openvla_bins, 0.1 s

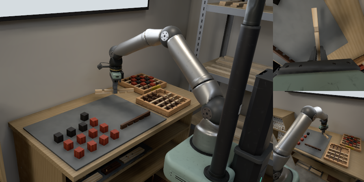R -124 -1 1541, -7 91 40, -24 -40 88, 11. Camera 1530, 6 -91 -40

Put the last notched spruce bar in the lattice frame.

138 125 132 126 151 138 0
